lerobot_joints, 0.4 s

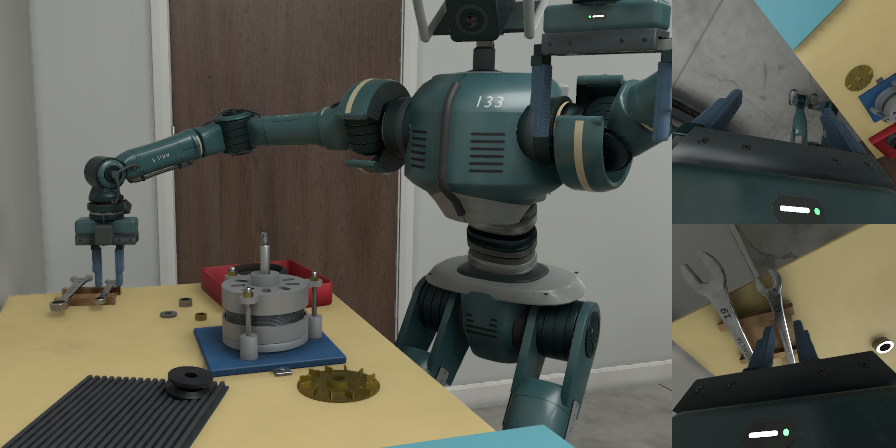R joints 70 82 -84 74 -89 76 126, 397 -596 35, 1 0 -100, -72 70 -1, 27. L joints 141 52 -122 83 -62 104 -154, 455 352 356, 0 0 -100, 0 -100 0, 110. Torso joints 357. Base. Camera 1206 612 381, -77 -61 -17, -62 78 1
{"right_j1.pos": 70.1, "right_j2.pos": 82.1, "right_j3.pos": -83.6, "right_j4.pos": 74.0, "right_j5.pos": -88.9, "right_j6.pos": 75.8, "right_j7.pos": 125.7, "right_grip.pos": 25, "left_j1.pos": 140.9, "left_j2.pos": 52.0, "left_j3.pos": -122.1, "left_j4.pos": 83.2, "left_j5.pos": -62.2, "left_j6.pos": 103.7, "left_j7.pos": -154.0, "left_grip.pos": 100, "t1.pos": 357.0, "forward.pos": 0.0, "left.pos": 0.0, "turn_left.pos": 0.0}

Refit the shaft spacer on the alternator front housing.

{"right_j1.pos": 71.7, "right_j2.pos": 87.8, "right_j3.pos": -81.1, "right_j4.pos": 89.9, "right_j5.pos": -90.7, "right_j6.pos": 80.0, "right_j7.pos": 125.3, "right_grip.pos": 25, "left_j1.pos": 140.9, "left_j2.pos": 52.0, "left_j3.pos": -122.2, "left_j4.pos": 83.2, "left_j5.pos": -62.2, "left_j6.pos": 103.7, "left_j7.pos": -154.0, "left_grip.pos": 100, "t1.pos": 357.0, "forward.pos": -0.1, "left.pos": 0.1, "turn_left.pos": 0.0}
